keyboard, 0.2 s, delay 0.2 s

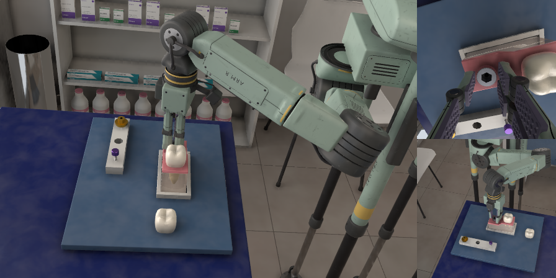R -3 625 788, 0 100 0, -20 0 -98, 30. Camera 725, 7 62 78, 99 -11 0

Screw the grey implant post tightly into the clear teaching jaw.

> q24 z3
